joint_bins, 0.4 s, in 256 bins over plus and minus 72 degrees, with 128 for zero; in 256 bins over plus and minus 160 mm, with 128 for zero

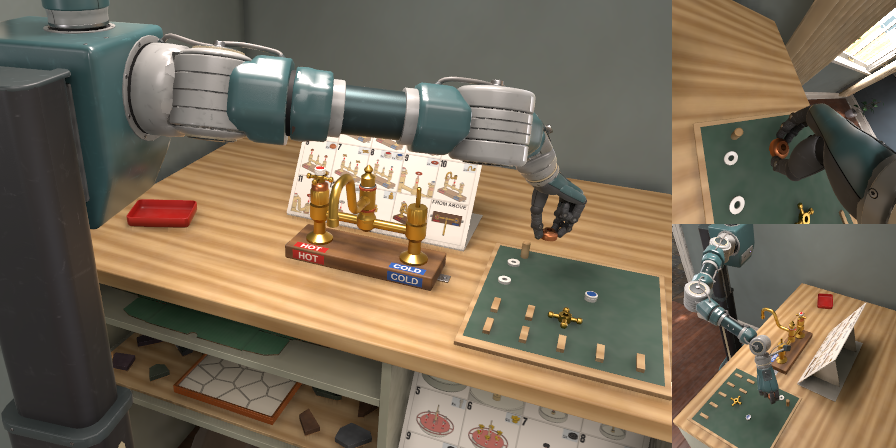R joints 69 77 -89 70 58 -49 64, 518 -630 963, -2 1 -100, 60 -80 -2, 27, tips 15 25 124, 23 67 125, 7 68 125, -10 43 56, -22 41 51. Torso joints 805. Base. Camera -636 -498 1512, 87 22 -45, 25 -97 2

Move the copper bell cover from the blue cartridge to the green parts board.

118 118 127 107 135 143 122 34 128 128 128 128 128 128 128 128 128 128 128 128 128 128 128 128 128 128 128
